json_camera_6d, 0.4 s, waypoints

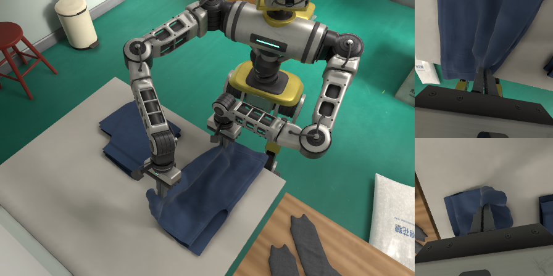R -144 177 987, -9 78 62, -80 -43 42, 3. L 60 21 1132, 3 60 80, -80 -46 38, 4. Base. Camera 1052, 2 -57 -82
{"right": {"position": [-0.144, 0.177, 0.987], "rotation": [-0.597, 0.456, -0.660, -0.797, -0.433, 0.422], "gripper": 0.003}, "left": {"position": [0.060, 0.021, 1.132], "rotation": [-0.595, 0.654, -0.468, -0.803, -0.460, 0.378], "gripper": 0.004}, "base": [0.000, 0.000, 0.000]}

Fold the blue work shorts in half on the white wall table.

{"right": {"position": [-0.165, 0.188, 1.039], "rotation": [-0.593, 0.493, -0.636, -0.800, -0.453, 0.394], "gripper": 0.000}, "left": {"position": [0.044, 0.035, 1.171], "rotation": [-0.595, 0.654, -0.467, -0.803, -0.472, 0.363], "gripper": 0.006}, "base": [0.001, 0.000, 0.001]}
